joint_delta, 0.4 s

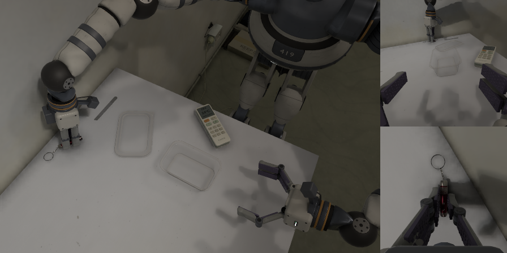R joints 125 33 39 37 -51 -62 27, 602 -438 22, 21 -8 -97, -54 -84 -5, 13. L joints 100 39 87 66 -13 -60 73, 523 57 89, -1 -97 -24, -99 4 -15, 120. Torso joints 383. Camera 805 33 743, -48 -23 -85, -47 88 2

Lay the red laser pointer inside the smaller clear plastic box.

R577546514620423487599487 L499500500500500500499500
